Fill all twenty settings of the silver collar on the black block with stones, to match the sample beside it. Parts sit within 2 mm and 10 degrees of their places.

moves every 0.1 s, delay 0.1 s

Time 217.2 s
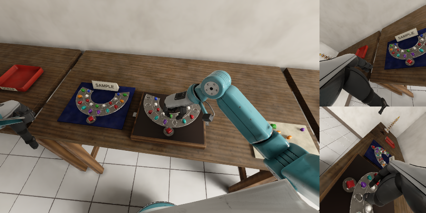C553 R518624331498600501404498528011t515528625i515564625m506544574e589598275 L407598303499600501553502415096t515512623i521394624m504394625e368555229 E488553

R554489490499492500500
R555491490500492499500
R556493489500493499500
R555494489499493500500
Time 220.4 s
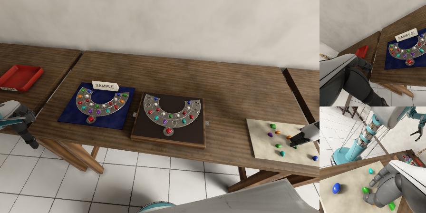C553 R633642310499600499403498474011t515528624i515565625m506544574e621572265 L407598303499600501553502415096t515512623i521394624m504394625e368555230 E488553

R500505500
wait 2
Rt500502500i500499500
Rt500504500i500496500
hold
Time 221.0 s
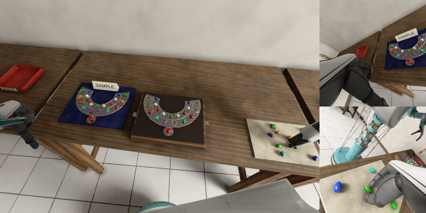C553 R633643310499600499403499474010t515529624i515564625m506544574e621573265 L407598303499600501553502415096t515512623i521394624m504394625e368555230 E488553

Rt500504500i500496500
Rt500504500i500496500
Rt500504500i500496500
Rt500504500i500496500
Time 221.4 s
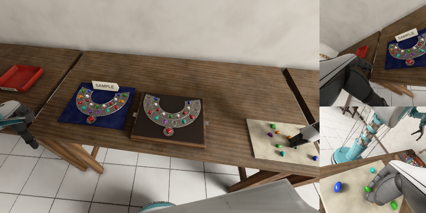C553 R633643310499600499403499474005t515532624i516560625m506544574e621573265 L407598303499600501553502415096t515512623i521394624m504394625e368555230 E488553

Rt500501500i500499500
Ri500499499m500500499
R500502500m500500498
hold
hold
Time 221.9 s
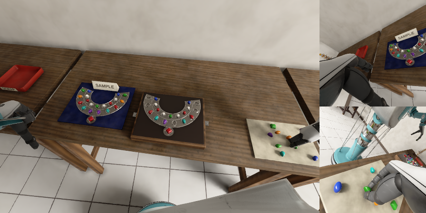C553 R633643310499600499403499474004t515533625i516560625m506544573e621573265 L407598303499600501553502415096t515512623i521394624m504394625e368555230 E488553

hold
R500501500
R500499500
R500496500
R499493500500501500500
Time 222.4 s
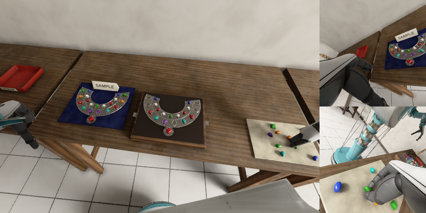C553 R633643310499600499403499474004t515533625i516560625m506544573e621573265 L407598303499600501553502415096t515512623i521394624m504394625e368555230 E488553

R499488500500504500500t500502499m500499499
R498486501500509500500
R495488502500514500500
R489492504500517501500
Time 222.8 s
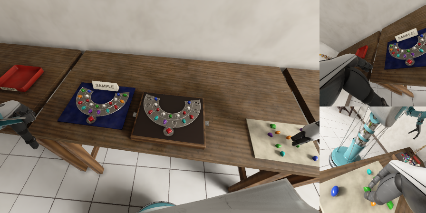C553 R633638310499600499401499483003t515533624i516559625m506543572e624571259 L407598303499600501553502415096t515512623i521394624m504394625e368555230 E488553

R475493509500519501500
R461493515501520500500
R451492518501520500500e499509477
R447490520500519501500e497509484
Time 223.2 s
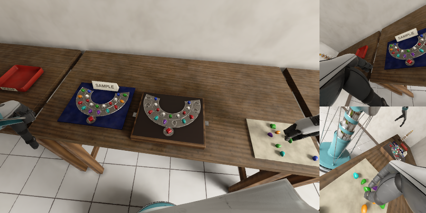C553 R621635315499600500401499510003t515533624i516559625m506543572e624574250 L407598303499600501553502415096t515512623i521394624m504394625e368555230 E488553

R445489521500519501500
R445489521501519501500
R445489521501520501500
R445490521500520501500
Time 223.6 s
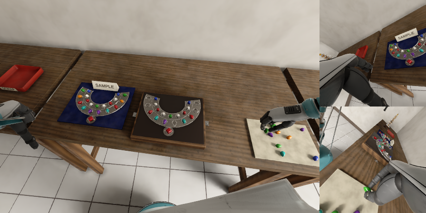C553 R598630323499600500407499537003t515533624i516559625m506543572e622578247 L407598303499600501553502415096t515512623i521394624m504394625e368555230 E488553

R445492521501519500500t501501500
R445495521501519500500
R445497521501519501500
R445499522501520501500e476525521
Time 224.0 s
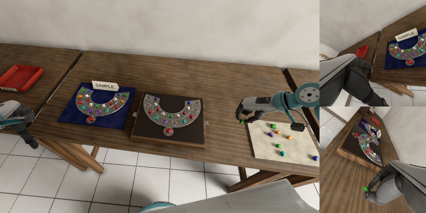C553 R575627331499600500421499562003t515533624i516559625m506543572e618583252 L407598303499600501553502415096t515512623i521394624m504394625e368555230 E488553

R445500522501520500500t500502500e467531523
R444500522501519500500e460532526
R445500522501519500500e454530526
R445500521501520500500
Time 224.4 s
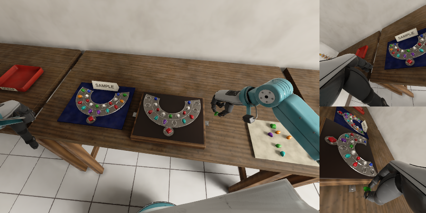C553 R553627340499600501441499581003t515533625i516559625m506543572e602595263 L407598303499600501553502415096t515512623i521394624m504394625e368555230 E488553

R445499521500520500500
R445499521500519500500
R446500521501519500500
R446500521501519500500
